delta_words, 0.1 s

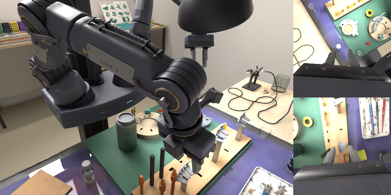R 96 350 304, 20 97 17, 65 0 -76, 40. L 223 289 762, 4 91 -42, -100 0 -9, 35. Base. Camera 488, 0 51 86, 100 0 0

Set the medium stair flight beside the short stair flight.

R down 14 away 2 ccw 1 B500500500
